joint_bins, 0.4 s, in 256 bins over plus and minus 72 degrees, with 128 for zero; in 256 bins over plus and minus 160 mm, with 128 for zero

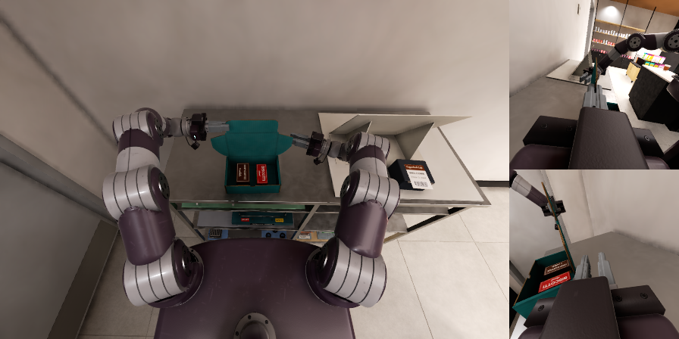R joints 22 72 19 58 -92 -91 32, 587 -161 142, 34 94 0, 94 -34 -1, 18. L joints 16 54 23 61 -101 -100 40, 546 105 254, 3 -100 0, -100 -3 1, 2. Torso joints 819. Base. Head 0 57. Camera 16 0 781, 54 0 -84, 0 -100 0

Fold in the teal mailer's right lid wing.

129 122 132 135 119 123 122 142 128 128 128 128 128 128 128 0 128 128 128 128 128 128
